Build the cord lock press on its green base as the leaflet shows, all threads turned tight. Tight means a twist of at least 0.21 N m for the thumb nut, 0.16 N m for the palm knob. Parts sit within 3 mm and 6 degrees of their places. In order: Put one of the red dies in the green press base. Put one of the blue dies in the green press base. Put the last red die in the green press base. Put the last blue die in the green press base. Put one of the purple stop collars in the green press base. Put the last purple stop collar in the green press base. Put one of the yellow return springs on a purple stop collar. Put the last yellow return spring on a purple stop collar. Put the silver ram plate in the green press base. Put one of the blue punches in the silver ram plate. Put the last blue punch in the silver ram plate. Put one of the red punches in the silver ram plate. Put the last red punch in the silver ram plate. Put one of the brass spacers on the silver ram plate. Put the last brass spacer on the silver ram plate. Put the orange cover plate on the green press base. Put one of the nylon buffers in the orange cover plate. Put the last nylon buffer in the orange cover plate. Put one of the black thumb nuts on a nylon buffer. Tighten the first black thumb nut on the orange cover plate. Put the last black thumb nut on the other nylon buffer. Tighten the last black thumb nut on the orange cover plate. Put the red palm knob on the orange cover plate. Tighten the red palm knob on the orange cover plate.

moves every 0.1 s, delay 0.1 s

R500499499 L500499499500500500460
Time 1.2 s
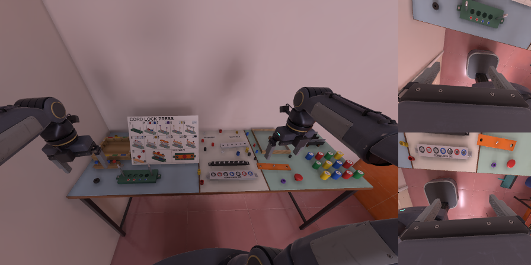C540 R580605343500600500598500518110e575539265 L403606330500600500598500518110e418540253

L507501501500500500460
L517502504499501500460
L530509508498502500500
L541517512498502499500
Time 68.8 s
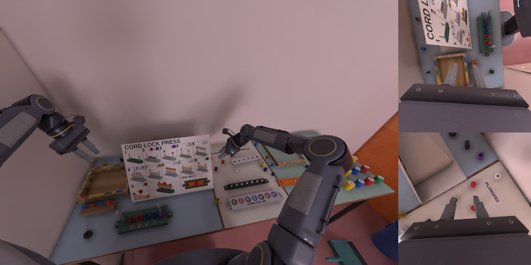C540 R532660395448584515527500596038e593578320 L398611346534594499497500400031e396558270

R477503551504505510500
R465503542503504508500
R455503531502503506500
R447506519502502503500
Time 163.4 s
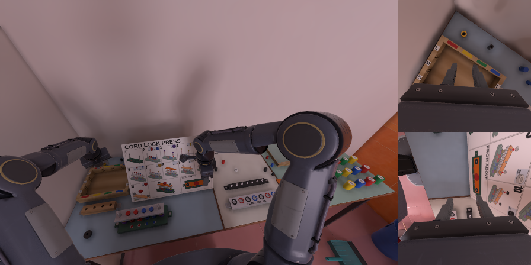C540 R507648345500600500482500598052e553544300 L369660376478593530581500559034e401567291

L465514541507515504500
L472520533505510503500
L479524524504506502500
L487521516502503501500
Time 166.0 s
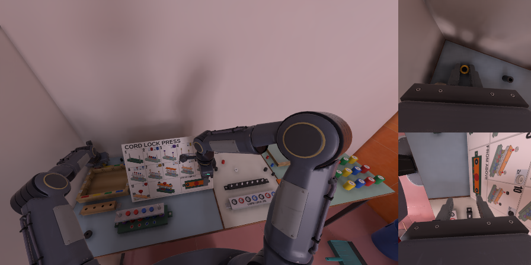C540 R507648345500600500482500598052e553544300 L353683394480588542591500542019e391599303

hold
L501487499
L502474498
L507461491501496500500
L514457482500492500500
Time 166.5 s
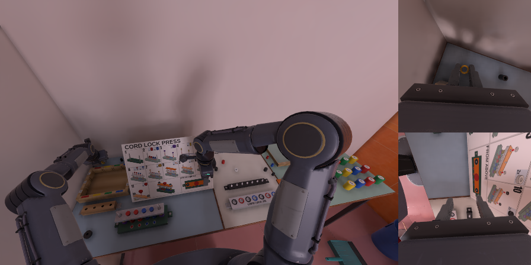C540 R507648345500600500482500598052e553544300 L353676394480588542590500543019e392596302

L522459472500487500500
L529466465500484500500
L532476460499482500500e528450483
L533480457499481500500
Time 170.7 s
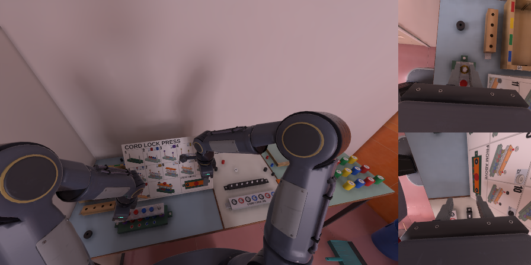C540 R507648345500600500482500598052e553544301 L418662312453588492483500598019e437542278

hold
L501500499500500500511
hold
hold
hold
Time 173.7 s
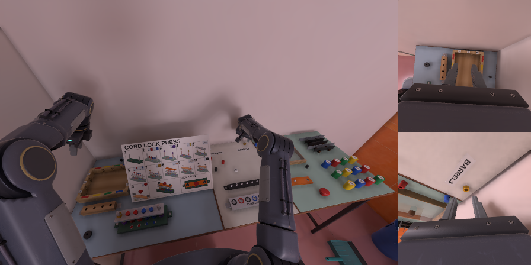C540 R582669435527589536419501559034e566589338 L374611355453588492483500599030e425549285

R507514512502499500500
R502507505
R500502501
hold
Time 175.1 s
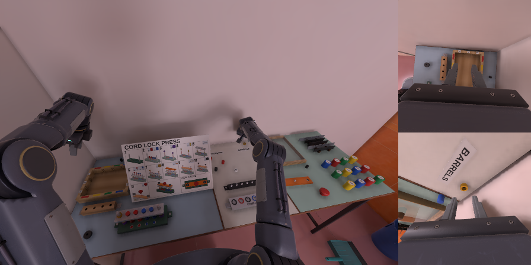C540 R585674440527588539418500557034e566601341 L374611354453588492483500598030e425549285

R500520499
R500517499
R500513499
R500507499
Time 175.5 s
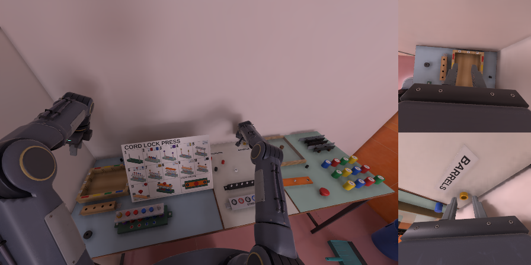C540 R585681440527588538418500557034e566605342 L374611354453588492483500598030e425549285

R500503498
hold
hold
R500498499500500500466
hold
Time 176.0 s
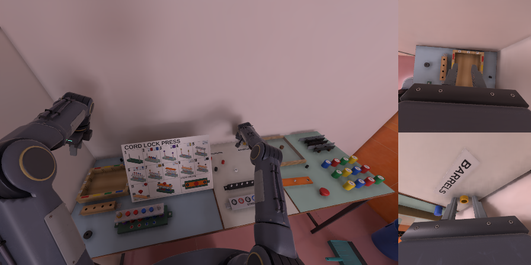C540 R585683440527588538418500557034e566607343 L374611354453588492483500598030e425549285

hold
hold
hold
hold
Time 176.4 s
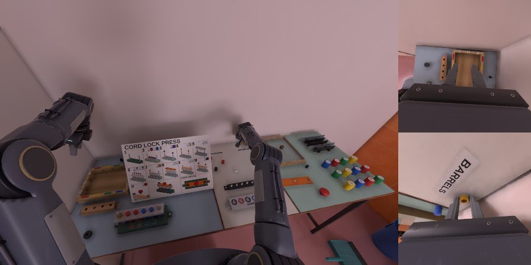C540 R585683440527588538418500557019e566607343 L374611354453588492483500598030e425549285

hold
hold
R499488498
R497476495
R491464486
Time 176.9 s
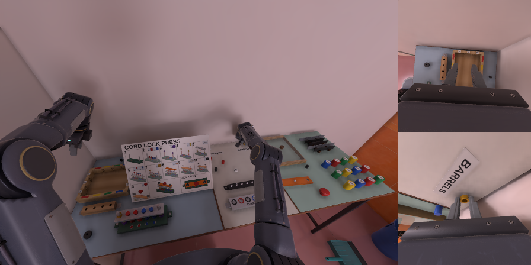C540 R585682440527588538418500557018e566606342 L374611354453588492483500598030e425549285

R484460475
R478462465500501500500
R476468459499502500500
R475478453499504500500
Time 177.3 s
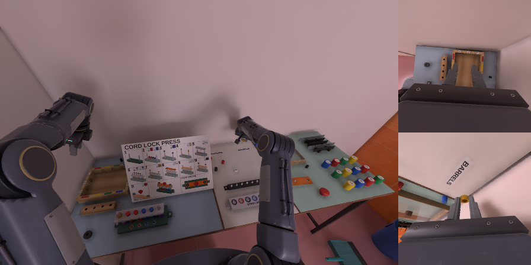C540 R579667431527588539418500558018e566585336 L374611354453588492483500598030e425549285

R474486451499505500500
R474491449500505500500
R474491449500505500500
R474492448499505500500
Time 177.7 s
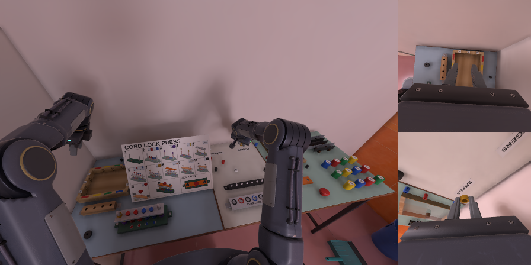C540 R568660412529588537422500562018e561565325 L374611355453588492483500598030e426549285

R474492449499505500500e481474475
R474492449499506500500e482476474
R473492450500506500500
R469492452500506500500
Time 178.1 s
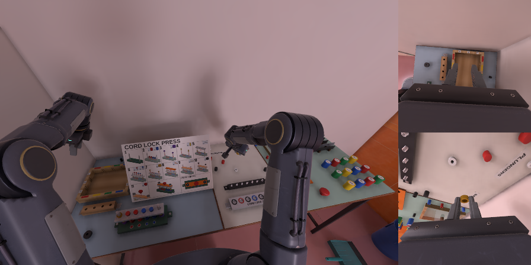C540 R558657391531588535426499568018e554553314 L374611355453588492483500598030e426549285

R465492455499505500500
R459492461499505500500
R455493466499505500500
R453493469500505500500
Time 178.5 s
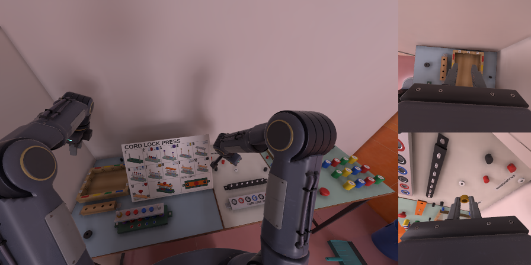C540 R544653373534588532432499573018e549546305 L374611355453588492483500598030e426549285

R451492469500505499500
R452492469500506500500
R451492469500506500500
R452492469500505500500
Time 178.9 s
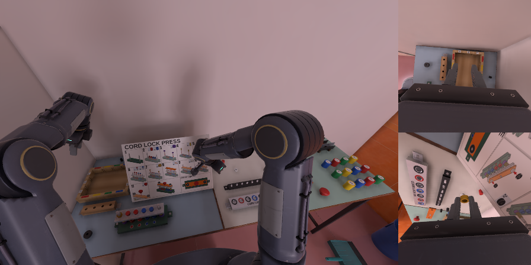C540 R524650361537588530437500578018e540544301 L374611355453588492483500598030e426549285

R453492469499505500500
R453492470499505500500
R454493470500505500500
R452492469500505500500
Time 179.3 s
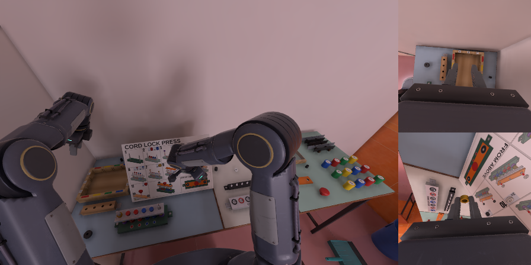C540 R504647348539588526444500583018e530545298 L374611355453588492483500598030e426549285

R452492469500505501500
R452492469500505501500
R453492469500505500500
R454493470500505500500
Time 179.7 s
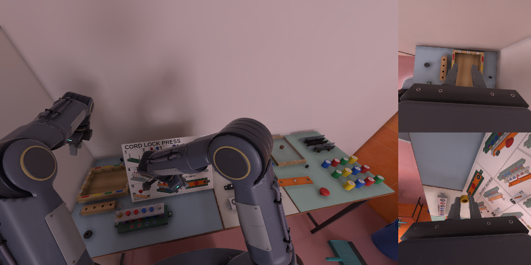C540 R484644336540588524450500586018e519547295 L374611355453588492483500598030e426549285

R456494471500505500500
R461499474500504500500
R467504477500503500500
R479508484
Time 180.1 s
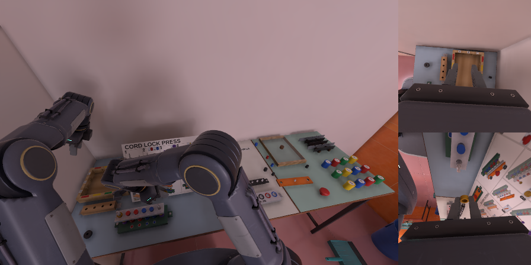C540 R466642324542588521456500590018e506552291 L374611355453588492483500598030e426549286

R488509489500501501500e486507495
R496506495
R499503498
hold
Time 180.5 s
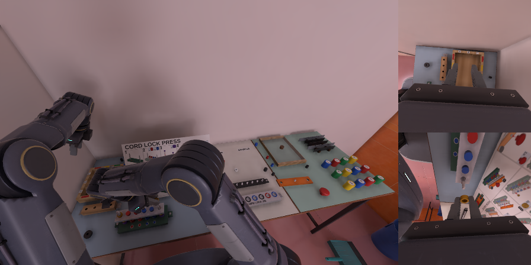C540 R459646319543588520457500591018e500555289 L374611355453588492483500598030e426549286

hold
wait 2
R502499500
R503499500
hold
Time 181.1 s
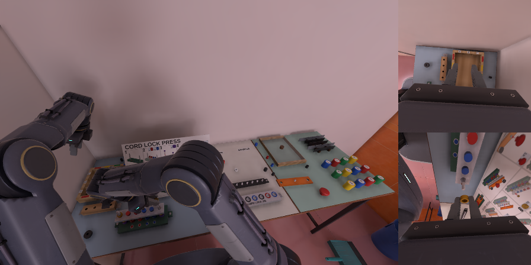C540 R459646320542588520457500591018e500555290 L374611355454588492483500598030e426549286

hold
hold
R501508499
R501515498
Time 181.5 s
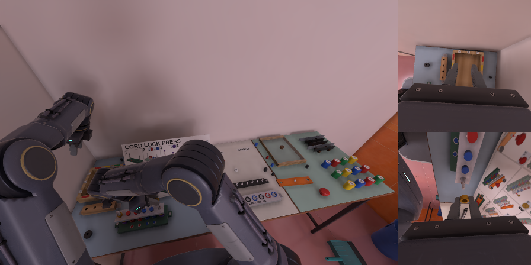C540 R460646320542588520458500591018e500555290 L374611355454588492483500598030e426549286

R501516499
R501513499
R501514499
R501516499
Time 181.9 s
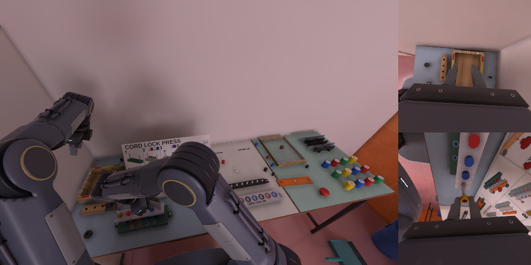C540 R460652320543588520458500591018e498557290 L374611355454588492483500598030e426549286

R501516499
R501515499
R501513499
R502512500
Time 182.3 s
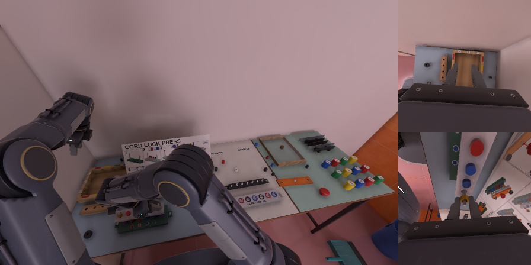C540 R459658320543588520458500591019e495560291 L374611355454588492483500598030e426549286

hold
R501501500
R501500500
hold
R502499500500500500512
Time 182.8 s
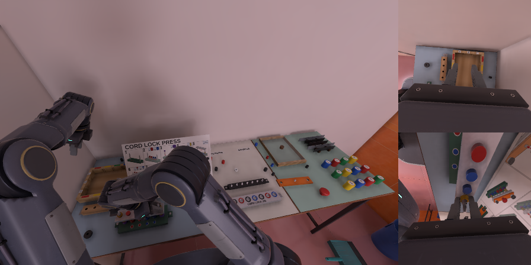C540 R459662320542588520458500591018e494561292 L374611355454588492483500598030e426549286

hold
hold
hold
hold
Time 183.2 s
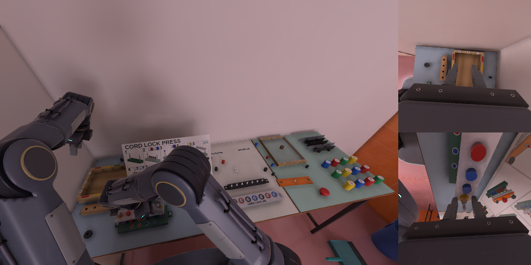C540 R460662320543588520458500591030e494561292 L374611355453588492483500598030e426549286

hold
hold
R500500499
R500500498
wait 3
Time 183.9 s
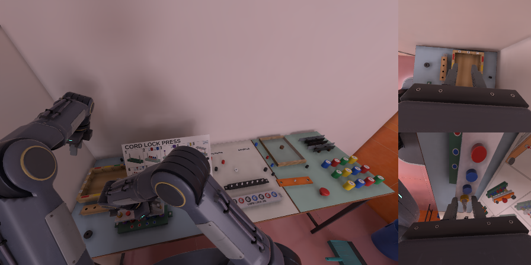C540 R459662319543588520457500591030e494561292 L374611355454588492483500598030e426549286

R501487500
R503475500
R515468503500500501500
R530470506499501502526
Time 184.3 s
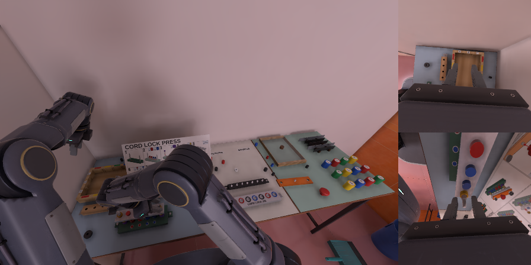C540 R460657320542588520458500591030e496559291 L374611355454588492483500598030e426549286

R545481510499503503500
R553492512499503503500
R558500513498503504500
R557502513498503504500
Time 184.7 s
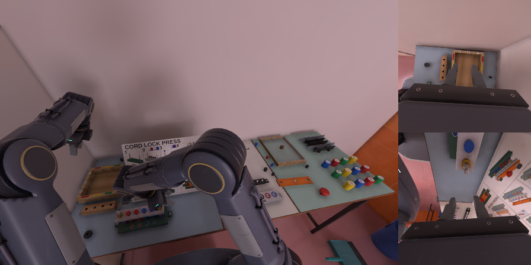C540 R475649323540590518460500592047e511549292 L374611355454588492483500598030e426549286

R557504513498504504500
R557505513499503504500
R557505513499503504500
R557505513498503504500
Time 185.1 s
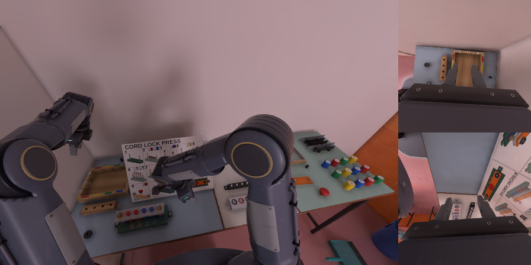C540 R499651329535593513464500593056e529543294 L374611355454588492483500598030e426549286

R557505513498504504500
R556505513499504504500e534496496
R558505513499503504500e533497494
R557505513499503504500
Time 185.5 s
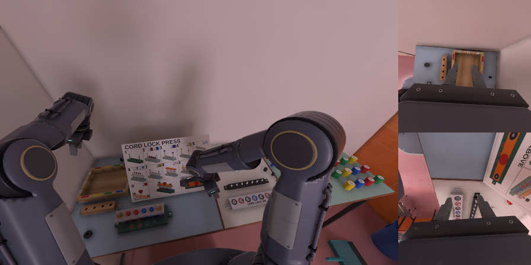C540 R522653335529595510469500595056e545541294 L374611355453588492483500598030e426549285

R557505513499503504500
R557505513499504504500
R557505513499504504500
R555505513499503504500
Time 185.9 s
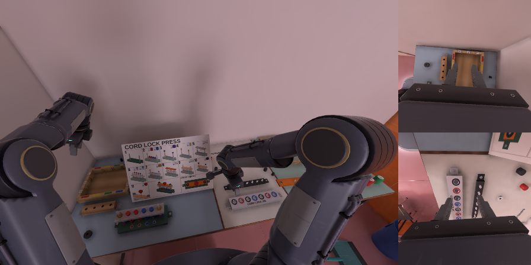C540 R545656340524597506473500596056e558541291 L374611355453588492483500598030e426549286

R556505513499503505500
R557505513499503505500
R556505513500503504500
R556505513500503504500
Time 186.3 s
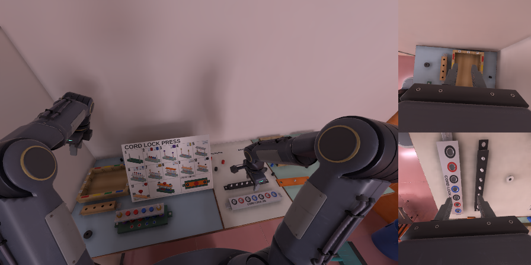C540 R568658346517598504478500598056e567542291 L373611355453588492483500598030e425549286

R555505513499503504500
R556505514499503504500
R554506513499503504500
R555506513500503504500
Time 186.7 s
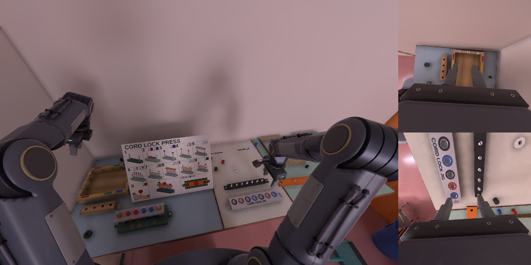C540 R591660352511599502483500598056e574547296 L373611355453588492483500598030e425549286

R556507513500503504500
R555509513500503504500
R554512513500503504500
R551515513500503504500
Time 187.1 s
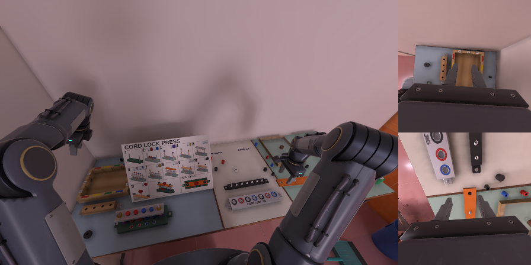C540 R614664357505600500487500599056e583555303 L373611355453588492483500598030e425549285

R545518511500502503500
R536520508500501502500
R524517505
R514513503501501500500e506516510
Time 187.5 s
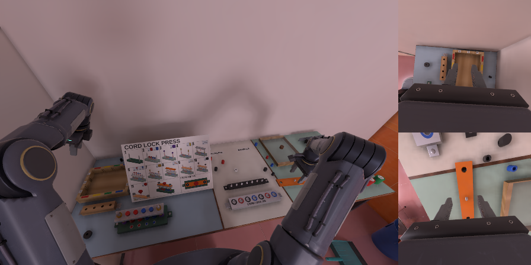C540 R633671362500600499490501599056e594569310 L373611355453588492483500598030e425549285

R506506501
hold
hold
R499499499
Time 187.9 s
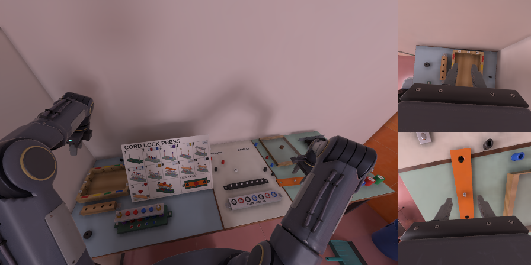C540 R637675363499600500491500600056e595573313 L373611355453588492483500598030e425549285

hold
hold
R499499499
R498499499
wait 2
